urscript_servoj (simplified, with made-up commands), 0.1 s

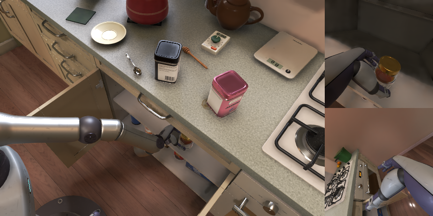R joints -40 -8 136 98 -69 16, 369 -231 1087, 90 18 -40, 5 -95 -31, 106, tips 16 -12 136, 28 115 137, 6 116 138, -18 116 134. L joints 2 106 31 52 -33 7, 758 174 501, 70 -32 -64, -41 -91 0, 88, tips 16 1 137, 27 -104 138, 6 -104 138, -17 -104 134. Camera 446 -280 1571, 22 51 -83, 93 -36 2
right: servoj([-0.6993, -0.1432, 2.3679, 1.7168, -1.2039, 0.2746])
right: rq_move(0)
right: set_thumb([0.016, -0.012, 0.136])
right: set_index([0.028, 0.115, 0.137])
right: set_middle([0.006, 0.116, 0.138])
right: set_ring([-0.018, 0.116, 0.134])
left: servoj([0.0265, 1.8585, 0.5326, 0.9113, -0.5811, 0.1264])
left: rq_move(42)
left: set_thumb([0.016, 0.001, 0.137])
left: set_index([0.027, -0.104, 0.138])
left: set_middle([0.006, -0.104, 0.138])
left: set_ring([-0.017, -0.104, 0.134])

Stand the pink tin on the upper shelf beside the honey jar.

left: servoj([0.0295, 1.7483, 0.8580, 0.7052, -0.7293, 0.3834])
left: rq_move(41)
left: set_thumb([0.017, 0.002, 0.137])
left: set_index([0.028, -0.104, 0.138])
left: set_middle([0.005, -0.104, 0.138])
left: set_ring([-0.016, -0.104, 0.134])
